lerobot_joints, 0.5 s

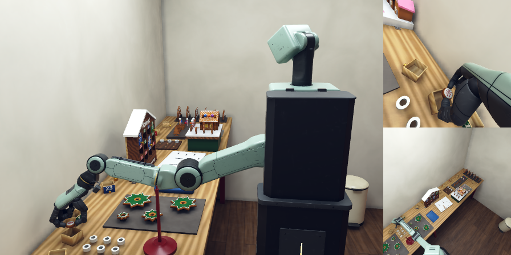R joints -96 62 41 13 -69 -20, -62 817 917, 0 0 -100, -43 90 0, 16, tips 22 32 129, 23 81 130, 8 53 80, -13 50 71. Torso joints 545. Base. Camera -1072 160 1611, 95 17 -28, 17 -98 -2
{"j1.pos": -95.8, "j2.pos": 62.2, "j3.pos": 41.3, "j4.pos": 12.6, "j5.pos": -68.7, "j6.pos": -20.4, "grip.pos": 14, "thumb_x.pos": 22.3, "thumb_y.pos": 31.6, "thumb_z.pos": 128.6, "index_x.pos": 22.9, "index_y.pos": 80.6, "index_z.pos": 130.2, "middle_x.pos": 7.9, "middle_y.pos": 53.3, "middle_z.pos": 80.0, "ring_x.pos": -13.4, "ring_y.pos": 50.1, "ring_z.pos": 71.0, "t1.pos": 545.1, "forward.pos": 0.0, "left.pos": 0.0, "turn_left.pos": 0.0}

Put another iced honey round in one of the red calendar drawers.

{"j1.pos": -95.8, "j2.pos": 62.5, "j3.pos": 39.9, "j4.pos": 12.3, "j5.pos": -67.4, "j6.pos": -20.7, "grip.pos": 11, "thumb_x.pos": 22.4, "thumb_y.pos": 33.0, "thumb_z.pos": 127.8, "index_x.pos": 22.9, "index_y.pos": 78.4, "index_z.pos": 129.5, "middle_x.pos": 7.9, "middle_y.pos": 52.8, "middle_z.pos": 80.1, "ring_x.pos": -13.3, "ring_y.pos": 49.5, "ring_z.pos": 71.2, "t1.pos": 545.1, "forward.pos": -0.1, "left.pos": 0.0, "turn_left.pos": 0.0}
